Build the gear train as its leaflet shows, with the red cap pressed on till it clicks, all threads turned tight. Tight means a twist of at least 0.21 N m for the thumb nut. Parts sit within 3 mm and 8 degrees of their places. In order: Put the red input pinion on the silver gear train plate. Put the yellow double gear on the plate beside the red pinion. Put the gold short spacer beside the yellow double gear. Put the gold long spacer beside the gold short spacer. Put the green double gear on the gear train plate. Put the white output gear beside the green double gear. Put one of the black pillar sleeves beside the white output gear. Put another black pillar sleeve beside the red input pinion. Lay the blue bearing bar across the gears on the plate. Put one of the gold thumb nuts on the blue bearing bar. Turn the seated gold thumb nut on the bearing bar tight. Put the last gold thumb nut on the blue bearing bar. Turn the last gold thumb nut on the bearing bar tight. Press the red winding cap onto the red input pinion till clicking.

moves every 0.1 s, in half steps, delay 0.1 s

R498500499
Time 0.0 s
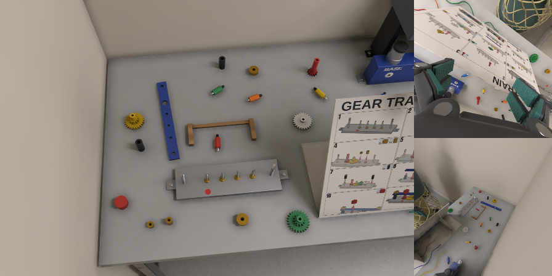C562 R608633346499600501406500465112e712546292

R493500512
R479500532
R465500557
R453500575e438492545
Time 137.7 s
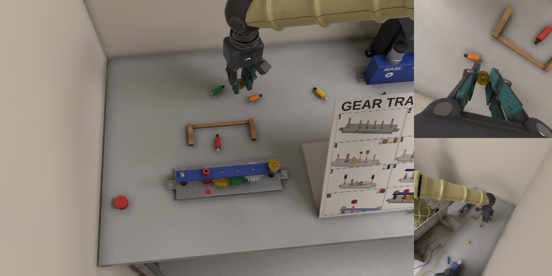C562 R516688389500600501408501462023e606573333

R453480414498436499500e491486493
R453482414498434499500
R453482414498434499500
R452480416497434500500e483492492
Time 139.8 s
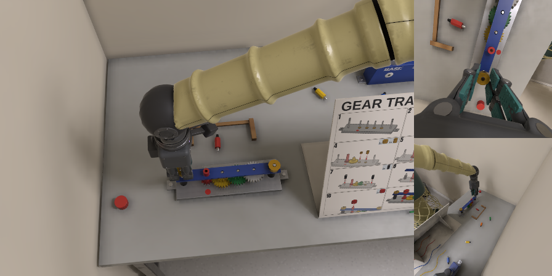C562 R482680327501600500510500401023e588566324

R498508499501500498500
R500510500
R500508500
R500508500
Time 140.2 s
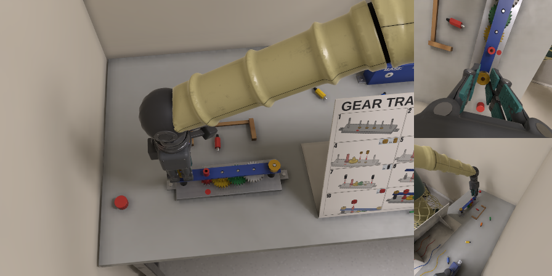C562 R482682326501600501510501401023e587567323

R500508500
R498508499
R500508500
R500510500
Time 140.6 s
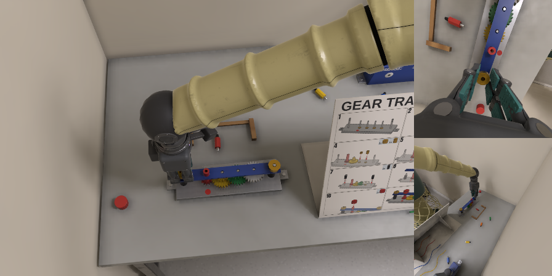C562 R482684326501600501510501401023e587568323

R500508500
hold
hold
R500502500500546500500e493490492
R498502499500592500500
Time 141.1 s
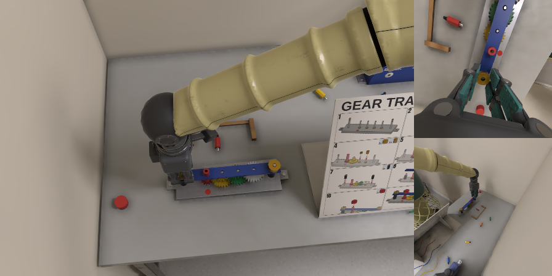C562 R483685326501600501510501401023e586568323

R498502499502606501500e475464470
R498500499502606501500
R498500499500608500500e470462463
R498500499501608498500
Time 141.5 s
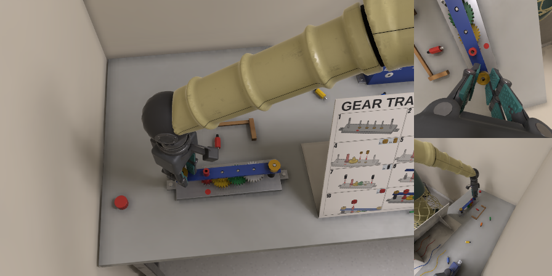C562 R483685326501600499440500420023e582561318

R498500499501606498500e465464457
R498500499501606498500
R498500499503608500500e462466452
R497500498503608500500
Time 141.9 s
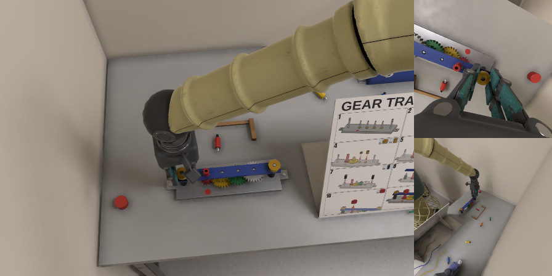C562 R483685327500600498402500480023e575553309

R497500498501606498500
R497500498500604500500e457474445
R497500498500600500500
R496498499501594498500e463482453
